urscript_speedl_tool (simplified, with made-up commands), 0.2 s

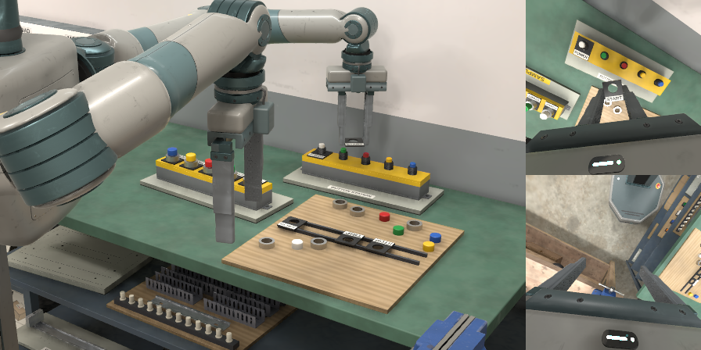R -34 509 1100, 0 100 0, 25 0 97, 128. L 203 681 1865, 0 100 0, 100 0 2, 42. Base. Camera 820, 0 38 92, 100 0 0

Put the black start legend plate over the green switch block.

right: speedl(in_tool([0.000, 0.000, 0.000, 0.00, 0.00, 0.00]), a=5)
right: rq_move(0)
left: speedl(in_tool([0.095, -0.032, 0.001, -0.03, 0.04, 0.75]), a=5)
left: rq_move(190)
set_base([0.000, 0.000, 0.00])
